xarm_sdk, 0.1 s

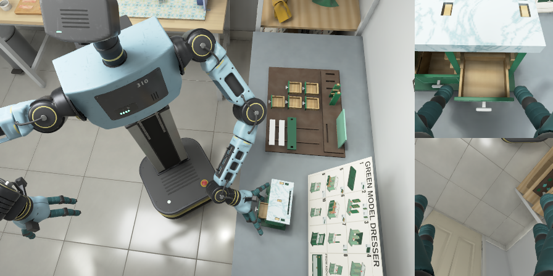R 315 -355 438, 0 0 -100, 0 100 0, 112, tips 19 -66 131, 19 66 131, -19 66 131, -19 -66 131. L 524 235 81, 50 61 -62, 77 -64 0, 112, tips 19 92 115, 19 -92 115, -19 -43 132, -19 43 131. Base. Camera 674 15 1261, -40 13 -91, 46 88 -7
right.set_servo_cartesian([315.0, -355.3, 437.9, 179.9, -0.1, -180.0])
right.set_gripper_position(850)
right.move_thumb(18.6, -65.9, 131.2)
right.move_index(18.6, 65.7, 131.2)
right.move_middle(-18.6, 65.7, 131.2)
right.move_ring(-18.6, -65.7, 131.2)
left.set_servo_cartesian([523.8, 234.7, 80.8, 179.8, -51.8, 50.6])
left.set_gripper_position(850)
left.move_thumb(18.8, 91.8, 115.4)
left.move_index(18.6, -91.9, 115.3)
left.move_middle(-18.6, -43.5, 131.7)
left.move_ring(-18.6, 43.4, 131.4)
base.move(0.0, 0.0, 0.0)

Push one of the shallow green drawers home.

right.set_servo_cartesian([314.8, -355.8, 437.8, 179.9, -0.1, -180.0])
left.set_servo_cartesian([509.1, 215.1, 80.3, 180.3, -58.7, 50.2])
left.move_thumb(18.8, 91.3, 115.9)
left.move_index(18.6, -91.9, 114.9)
left.move_middle(-18.6, -43.5, 131.8)
left.move_ring(-18.6, 43.0, 131.4)
base.move(0.1, -0.1, 0.0)
